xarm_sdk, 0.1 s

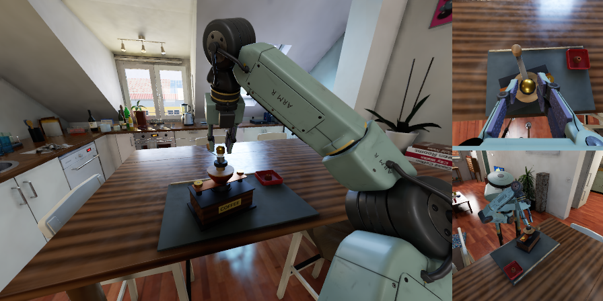R 652 131 226, 44 19 -88, 42 -91 1, 36. Base. Head 13 19. Camera 246 21 352, 92 21 -32, 22 -97 0
arm.set_servo_cartesian([651.5, 130.7, 225.9, 179.5, -28.9, 24.8])
arm.set_gripper_position(252)
base.move(0.0, 0.0, 0.0)
head.move(12.9, 19.0)

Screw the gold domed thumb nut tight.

arm.set_servo_cartesian([653.7, 129.8, 225.2, 179.6, -29.0, 52.6])
base.move(-0.1, 0.1, 0.0)
